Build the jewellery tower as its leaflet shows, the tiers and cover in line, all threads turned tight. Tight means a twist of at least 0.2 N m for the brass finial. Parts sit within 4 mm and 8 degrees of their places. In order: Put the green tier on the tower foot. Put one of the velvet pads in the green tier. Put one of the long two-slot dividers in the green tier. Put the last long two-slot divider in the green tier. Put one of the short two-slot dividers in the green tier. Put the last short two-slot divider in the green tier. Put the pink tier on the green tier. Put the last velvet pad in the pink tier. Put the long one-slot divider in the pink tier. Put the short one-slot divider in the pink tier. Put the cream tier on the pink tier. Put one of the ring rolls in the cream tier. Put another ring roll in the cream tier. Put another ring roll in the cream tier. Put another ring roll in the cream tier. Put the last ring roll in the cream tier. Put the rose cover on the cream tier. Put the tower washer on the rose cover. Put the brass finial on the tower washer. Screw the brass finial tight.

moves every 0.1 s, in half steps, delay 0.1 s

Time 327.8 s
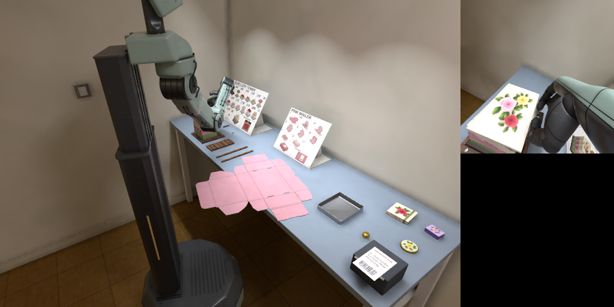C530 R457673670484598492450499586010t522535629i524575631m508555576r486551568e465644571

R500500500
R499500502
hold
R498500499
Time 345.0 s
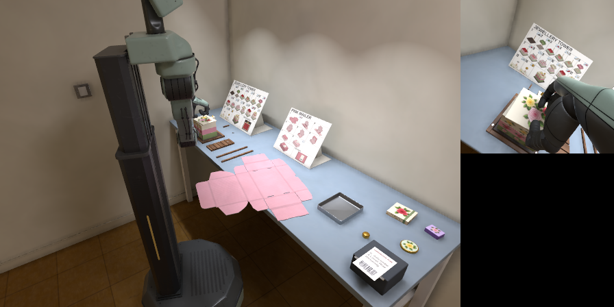C530 R439672656492599512583500556018t522530629i523583631m508552589r487548579e435659555

R523516433528496520500
R522522435528496520500
R521530437526498519500
R516532452519498516500
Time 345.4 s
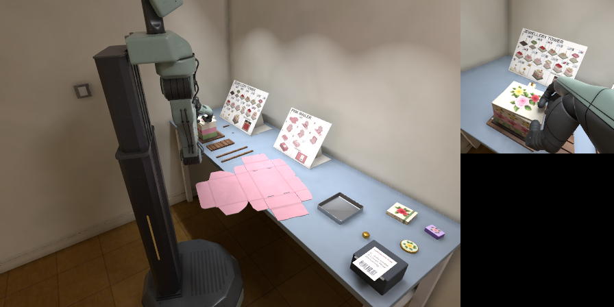C530 R444675641475590535581500559018t522530629i523583631m508552589r487548579e444672524

R506532478
R502524496
R499512502500500500500
hold
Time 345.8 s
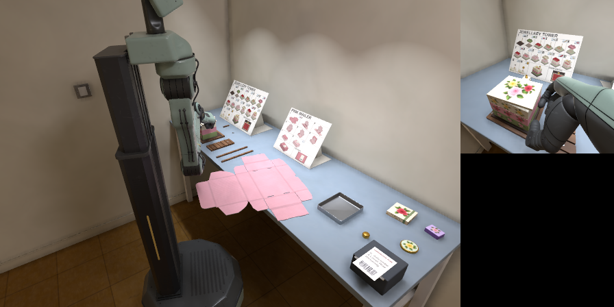C530 R445681636470587540580500560018t522530629i523583631m508552589r487548579e445674516

hold
hold
hold
R499500502500502500500
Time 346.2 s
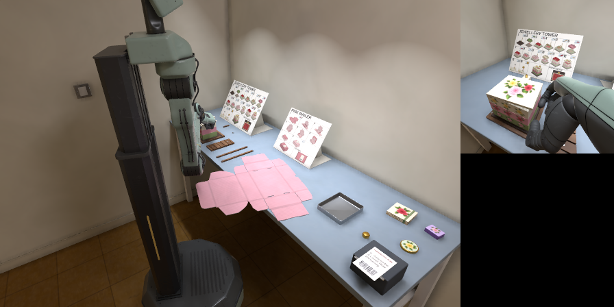C530 R445681636470587540580500560018t522530629i523583631m508552589r487548579e445674516

R496500503500504500500
R492498503500506500500
R489498504500506500500
R490500506500506500500
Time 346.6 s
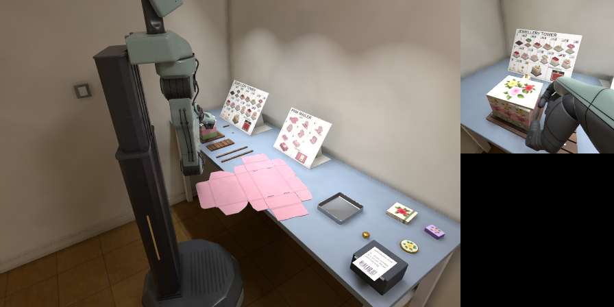C530 R444681637471587541582500557018t522530629i523583631m508552589r487548579e444674517

R490502506500506500500
R491500505500506500500
hold
hold
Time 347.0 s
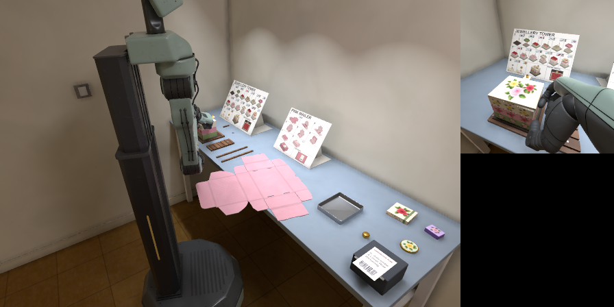C530 R443681638473587542585500553018t522530629i523583631m508552589r487548579e443673518

R500500500
hold
hold
R499500502
R496500503
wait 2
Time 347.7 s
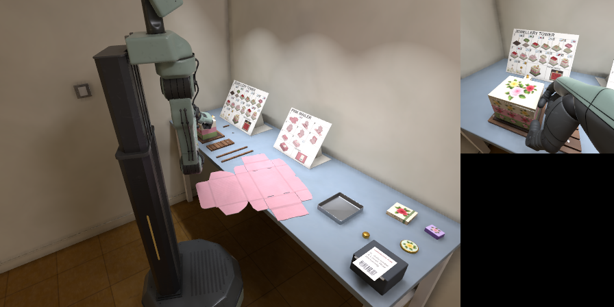C530 R442681638473587542585500553018t522530629i523583631m508552589r487548579e443673519

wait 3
R504498497
R505494494t500502500i500498500
R506480496t500501499i500499499
R513472500499498497500t500504499i501496499m500500499r500500499
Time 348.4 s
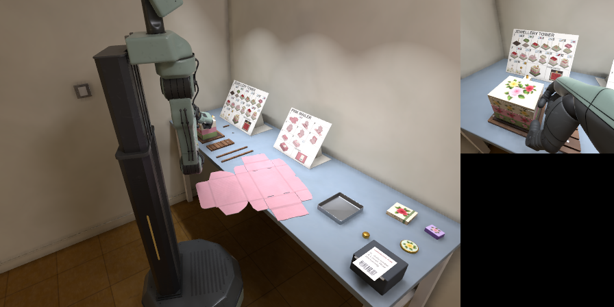C530 R443680638473587542585500553018t522530629i523583631m508552589r487548579e443673519

R543492507493488492500t500502500m500500501r500500501
R574518513485478489500t500501500i500498500m501500500r500501500
R590532516484474488500t500504499i500496499m500500497r500501497
R593536518485474486500t500501500i500500501m500500501r500500501
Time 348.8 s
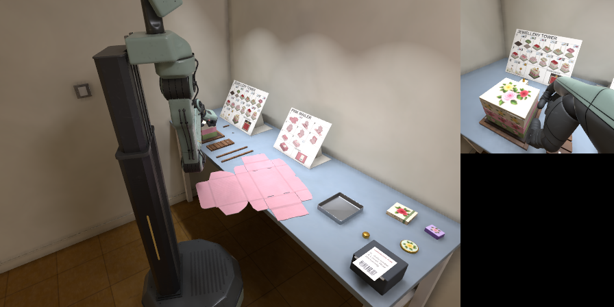C530 R454680639474591533578499563013t522533629i523579630m508552589r487549579e447672524

R592538526484472483500t500501500i500498500m499500500r500499500
R584538538484472482500t500498501i500502501m500500502r500499502
R576538554485472480500
R568540566488472479500
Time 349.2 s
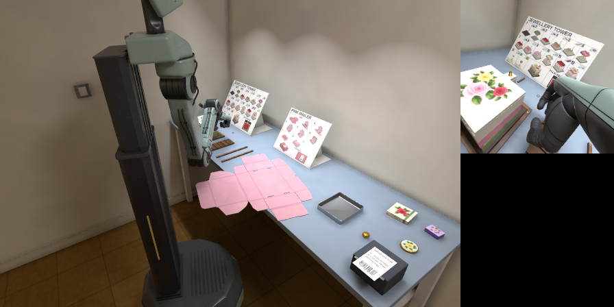C530 R472688644479596518565500576011t522535628i523578630m508552589r487548579e452670531

R558540574490472480500
R548538580490472480500
R542534580490474480500
R536532573493478483500
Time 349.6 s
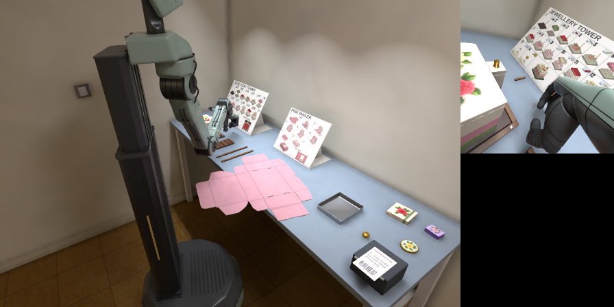C530 R486697659491599505546500589013t522533629i523579631m508552589r487548580e459662548

R522530548497486488500
R508526521
R500516504
hold
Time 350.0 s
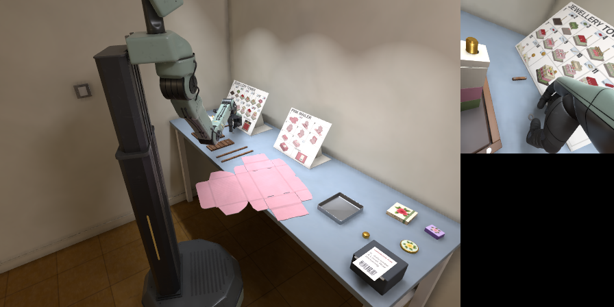C530 R492704670499600499535501594013t522533629i523579631m508552589r487548580e462655558

hold
hold
hold
hold
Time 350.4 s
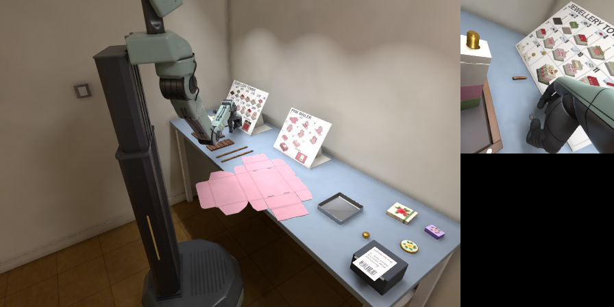C530 R492704670500600500536500593013t522533629i523579631m508552589r487548580e462656558

R497512501
R497524501
R499526502
R500518500
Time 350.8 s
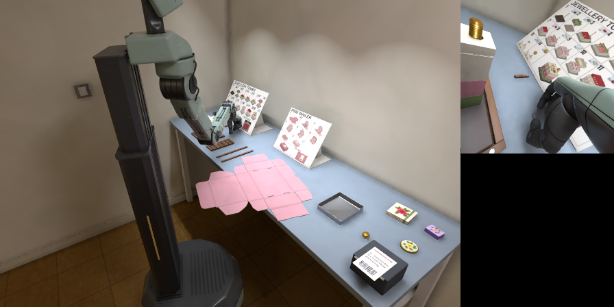C530 R491708670500600500536500593013t522533629i523579631m508552589r487548580e462656558

R500508500
hold
hold
Rt500502500i500499501
Rt500505500i500496501
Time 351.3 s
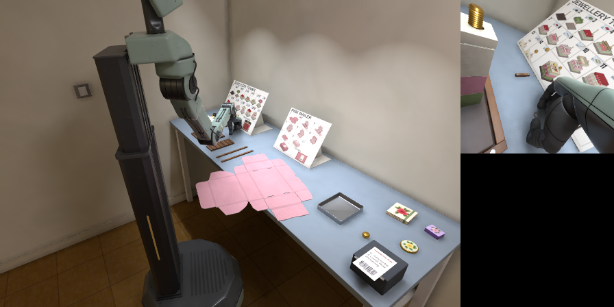C530 R491709671500600500536500593013t522533629i524579630m508552589r487548580e462656558

hold
R499504497498498499500i500495500
Ri501495500
Rt500501500i501495500
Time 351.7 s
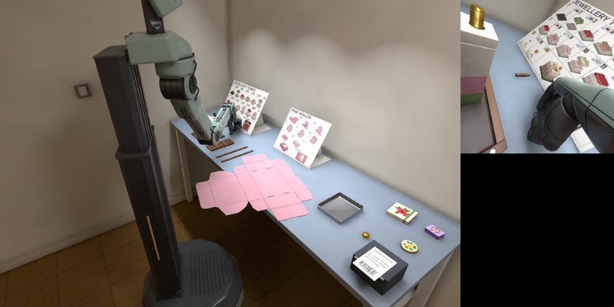C530 R491709670500600500535500594006t523538629i524574630m508552589r487548580e462656558

Rt500502500i501496501
Rt500502500i500496501
Rt500503500i500496501
Rt500504499i500495500
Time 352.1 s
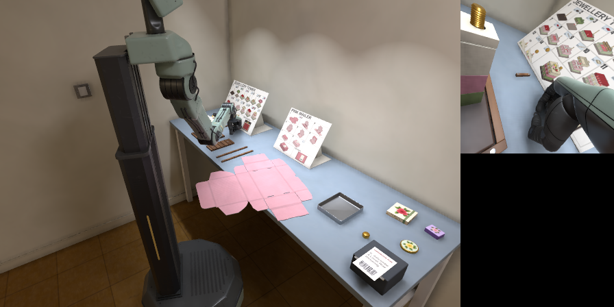C530 R491709670500600500535500594001t523540629i525569631m508552589r487548580e462656558

Rt500501499i500499499
Rt500503498i500497498m500500497r500501498
R501502498m500500496r500500496
R501492498t500505498
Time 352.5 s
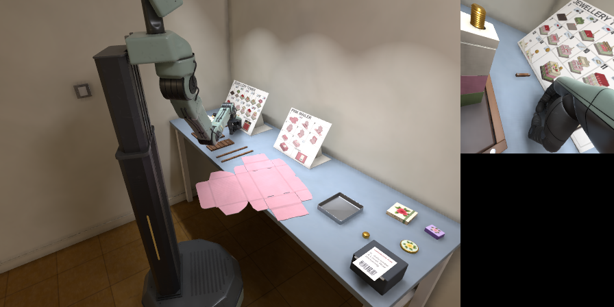C530 R491709671500600500535500594001t522540629i524568630m508552588r487549579e462656558

R500480500m500500496r500500496
R500470500i501496498m500500496r500500497
R500470500m500500496r500500497
R500482500m500500496r500501497
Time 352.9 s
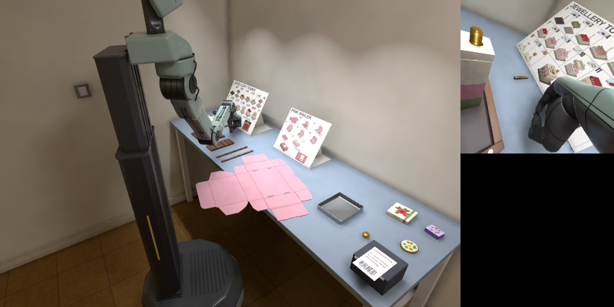C530 R491705670500600500535500594001t522540629i524569631m508552583r487548574e462656558

hold
Rm500501497r500501498
Rr500501498
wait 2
R494482499500498500500
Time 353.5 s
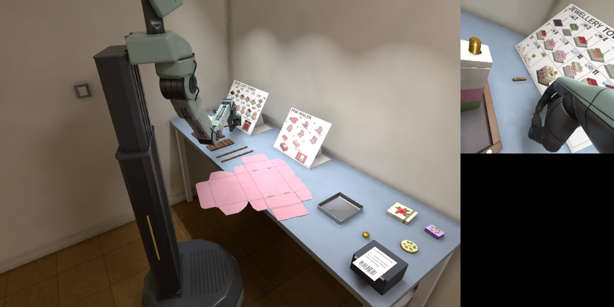C530 R491703670500600500535500594002t522540629i525569631m508553578r486550570e462655558

R485462499500494500500
R471438501498486499500
R458420500498480499500
R453408500498478499500
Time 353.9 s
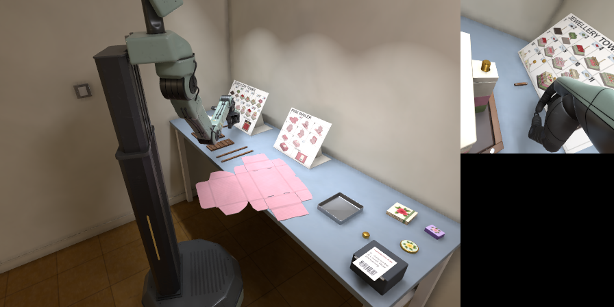C530 R487693670501600500528500596002t522540629i525569631m508553578r486550570e461655559

R449406500496476498500
R437414501496476498500
R427430501496476498500
R415458502496476500500
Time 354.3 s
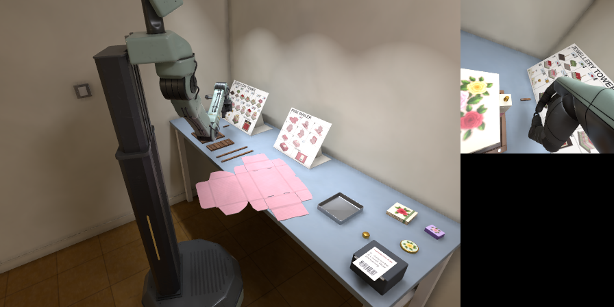C530 R476676670502600499513501599002t522540629i525569631m508553578r486550570e459652563

R413484501497478501500
R437508501498486499500
R469520501498492499500
R489516499499496502500
